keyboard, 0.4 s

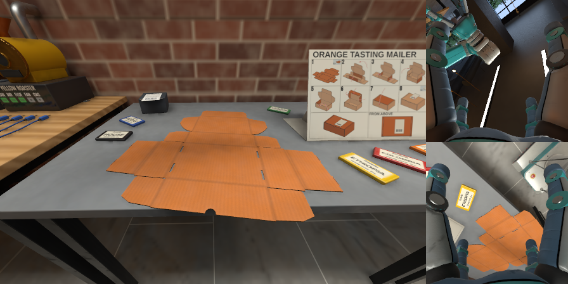R 394 -10 115, 0 100 0, -100 0 0, 126, tips 0 -73 123, 72 0 123, 0 72 123, -72 0 123. L 164 -168 259, 97 -2 -26, 26 12 96, 126, tips 0 73 123, 73 0 123, 0 -73 123, -73 0 123. Base. Head 0 33. Camera 1044, 0 54 84, 100 0 0

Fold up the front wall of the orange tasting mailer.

L> a70 r8 w124 k49 q19 l18
